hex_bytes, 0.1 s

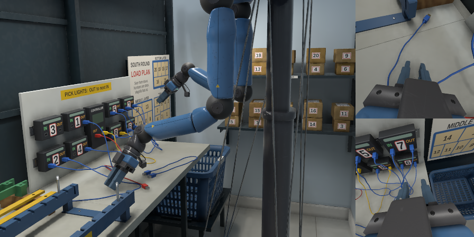R -96 247 1846, -67 71 23, 33 0 94, 34. L -258 471 1210, -53 74 -41, -62 -1 78, 26. Base. Camera 495, 0 19 98, 100 3 0

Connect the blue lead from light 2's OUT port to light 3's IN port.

800800800800800800A3A83B8057AE800800800A36800800800
